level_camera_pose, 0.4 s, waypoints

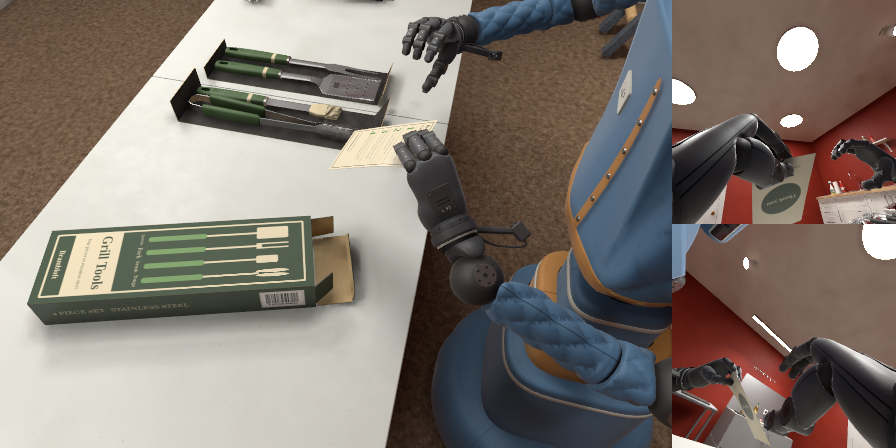R 157 535 796, -46 29 -84, -22 -95 -21, 60, tips 17 8 124, 27 84 125, 6 85 124, -16 85 121. L 124 535 603, -24 18 96, 34 93 -9, 0, tips 17 -42 123, 24 -54 124, 6 -52 125, -13 -48 121. Camera 800, 0 77 64, 100 0 0
R539634449454529416478405479060t500500500i500500500m500500500r500500500 L531634401476518596534593491000t500500500i500500500m500500500r500500500

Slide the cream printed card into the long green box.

R541633456451553430464415461060 L527637398459529586551586495000t502482493i499510496m500507496r500502499
